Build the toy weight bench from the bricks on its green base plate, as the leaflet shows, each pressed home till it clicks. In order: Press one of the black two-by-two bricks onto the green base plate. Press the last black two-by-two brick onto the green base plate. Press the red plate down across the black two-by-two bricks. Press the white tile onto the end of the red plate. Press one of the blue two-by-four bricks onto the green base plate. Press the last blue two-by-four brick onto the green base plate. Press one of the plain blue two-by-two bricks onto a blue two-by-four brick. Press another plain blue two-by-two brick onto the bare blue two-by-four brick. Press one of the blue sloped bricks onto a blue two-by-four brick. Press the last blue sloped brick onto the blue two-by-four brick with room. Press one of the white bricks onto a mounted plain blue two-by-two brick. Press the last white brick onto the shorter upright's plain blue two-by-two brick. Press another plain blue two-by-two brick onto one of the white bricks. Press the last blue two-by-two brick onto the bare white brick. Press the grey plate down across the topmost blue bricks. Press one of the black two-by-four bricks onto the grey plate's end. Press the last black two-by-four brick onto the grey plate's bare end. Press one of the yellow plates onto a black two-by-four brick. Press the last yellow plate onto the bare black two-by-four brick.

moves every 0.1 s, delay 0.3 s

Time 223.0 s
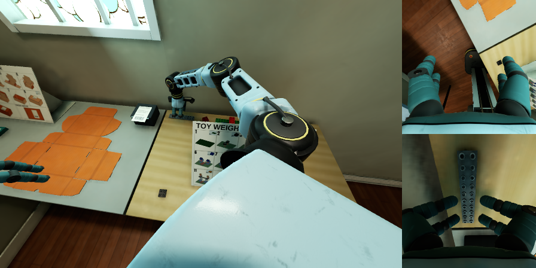C554 R470648392501600500485500401032t519476609i519524609m481524609r481476609e522560346 L397576263500600500562500578112t519566631i519434631m481434631r481566631e394532187 E448554

R502518500
R502522500
R501518499t500505500i500495500m500495500r500505500
R501511499
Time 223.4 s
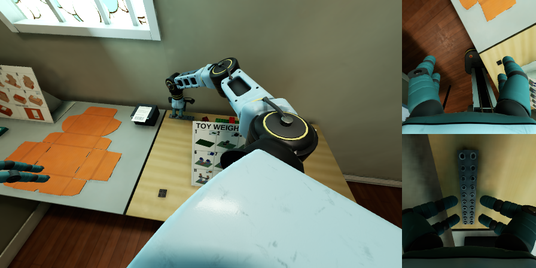C554 R470650393500600500485500401032t519476609i519524609m481524609r481476609e522561346 L397576263500600500562500578112t519566631i519434631m481434631r481566631e394532187 E448554

Rt500505500i500495500m500495500r500505500
R501501499t500505500i500495500m500495500r500505500
Rt500505500i500495500m500495500r500505500
Rt500505500i500495500m500495500r500505500
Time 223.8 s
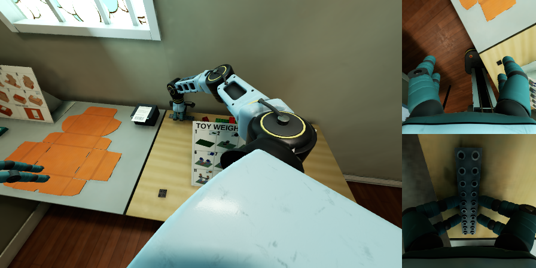C554 R470656393500600500485500401024t519481609i519520609m481520609r481480609e519565345 L397576263500600500562500578112t519566631i519434631m481434631r481566631e394532187 E448554

Rt500505500i500495500m500495500r500505500
Rt500501499i500499499m500498499r500502499
Rt500503497i500495497m500496497r500504497
Ri500495496m500495496r500505496
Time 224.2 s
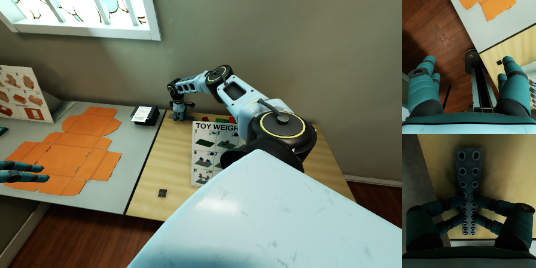C554 R470656393500600500485500401014t519485609i519515609m481516609r481485609e519565345 L397576263500600500562500578112t519566631i519434631m481434631r481566631e394532187 E448554

Ri500494496
Rt500504497m500494496r500506496
Ri500493495
Rt500505497m500493496r500507496
Rt500505496i500492494m500492495r500508495
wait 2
R501497498
R501493498
R501488499
R502483498
R507478495
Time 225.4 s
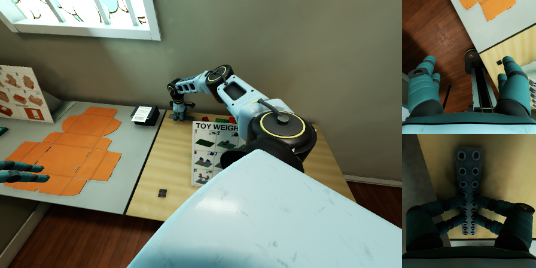C554 R470656393500600500485500401014t519485609i519515609m481515609r481485609e519565345 L397576263500600500562500578112t519566631i519434631m481434631r481566631e394532187 E448554

R516474491
R531471485
R544470480t500506496i500490493m500491493r500509494
R552471475t500507496i500489493m500489493r500510493
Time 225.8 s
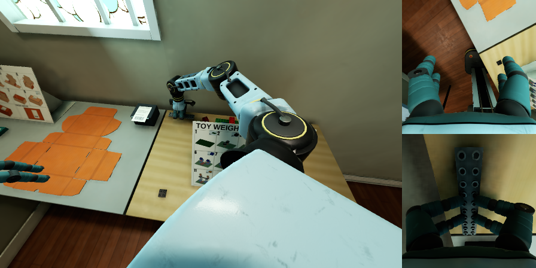C554 R471651393500600501485501401014t519485609i519515609m481515609r481485609e522562346 L397576263500600500562500578112t519566631i519434631m481434631r481566631e394532187 E448554

R555472473i500489492m500489492r500511493
R555474472
R555476473i500490493
R555479473
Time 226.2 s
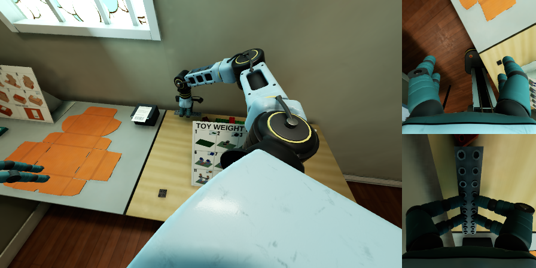C554 R483642387500600501485501401013t519486608i519515609m481515609r481485609e541554347 L397576263500600500562500578112t519566631i519434631m481434631r481566631e394532187 E448554

R555481473
R555485473e552510464
R556488473
R555492473499501500500
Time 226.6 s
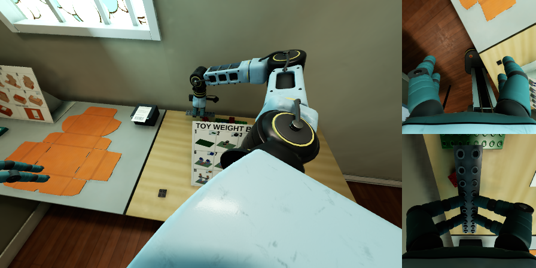C554 R501634378500600501485501401012t519486608i519514608m481515609r481485609e564553340 L397576263500600500562500578112t519566631i519434631m481434631r481566631e394532187 E448554

R555495473
R555498474e536508453
R554501475e531508452
R545504479
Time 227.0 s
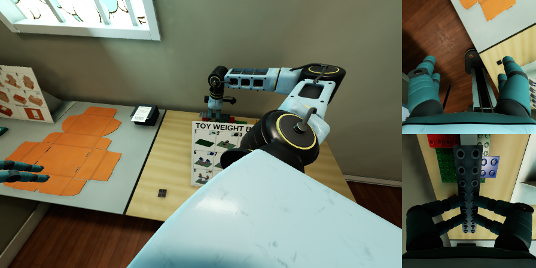C554 R519629370499600501485501401012t519486608i519514608m481515609r481485609e582556327 L397576263500600500562500578112t519566631i519434631m481434631r481566631e394532187 E448554

R533506484
R519509490
R509509495t500504497i500494496m500492494r500508494
R503507498
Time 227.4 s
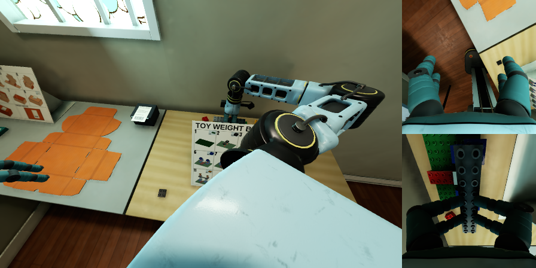C554 R537629362499600501484501401012t519486608i519514608m481515609r481485609e593559311 L396576263500600500562500578112t519566631i519434631m481434631r481566631e393532187 E448554

hold
hold
hold
R500500498499500500500
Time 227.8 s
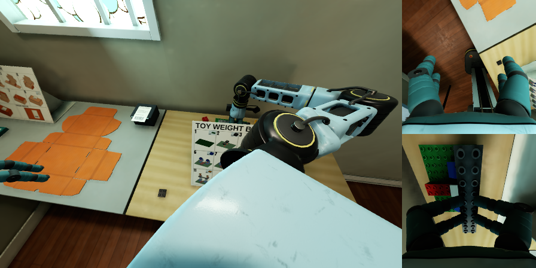C554 R542632359499600501484500401012t519486608i519514608m481515609r481485609e595559307 L396576263500600500562500578112t519566631i519434631m481434631r481566631e393532187 E448554

R499502498
R499504498
R500504498
R500505498
R501507498
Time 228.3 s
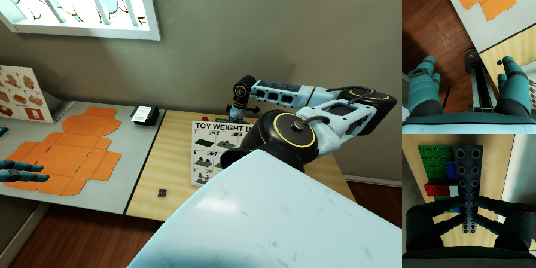C554 R542633359500600500485500401012t519486608i519514608m481515609r481485609e595559307 L396576263500600500562500578112t519566631i519434631m481434631r481566631e393532187 E448554

R500509499i500493496m500491494
R500510499t500505497i500492495m500490494r500509495
R500513499t500506497i500491494r500511494
R501514499m500489493e498504503
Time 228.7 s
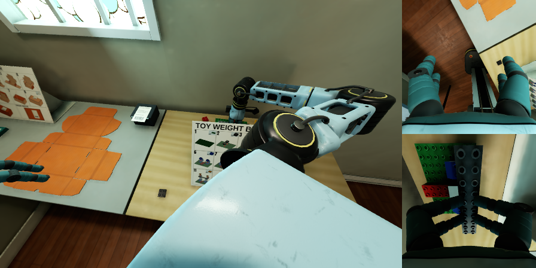C554 R541634359499600500484500401012t519486608i519514608m481515608r481485608e595559308 L396576263500600500562500578112t519566631i519434631m481434631r481566631e393532188 E448554

R501514499t500507496i500490494m500489494
hold
R501507499
R501501499
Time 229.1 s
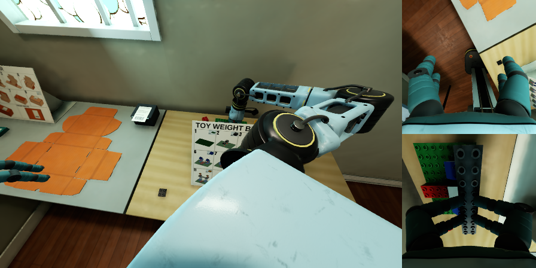C554 R541636360499600500484500401012t519486608i519514608m481515607r481484607e594559309 L396576264500600500562500578112t519566631i519434631m481434631r481566631e393532189 E448554

R501500499
hold
R500500499
hold
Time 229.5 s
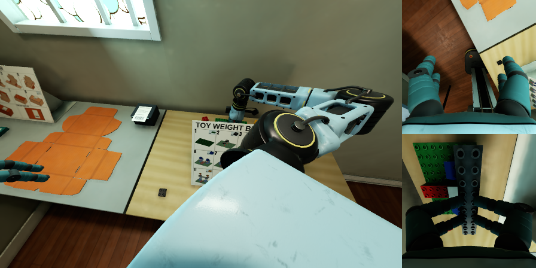C554 R542635360499600500484500401012t519486608i519514608m481515607r481484607e595559309 L396576263500600500562500578112t519566631i519434631m481434631r481566631e393532188 E448554

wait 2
Rt500504498i500495497m500494497r500506497
R500500499t500499500i500500499m500500499r500499500
R500499499t500498500i500502500m500502500r500498500
Rt500495500i500505500m500505500r500495500
R500498499t500492500i500508500m500508501r500492501
R501497499i500507500m500506501r500494501
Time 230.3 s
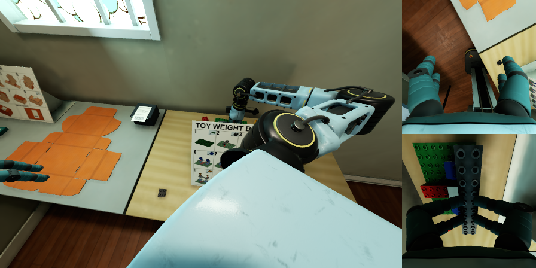C554 R541635359499600500484499401012t519486609i519514609m481515608r481485608e595559308 L396576263500600500562500578112t519566631i519434631m481434631r481566631e393532188 E448554

hold
R501495499t500496502i500505502m500504502r500496502
R500484499t500492506i500508506m500508506r500492506
R500472499e502501495
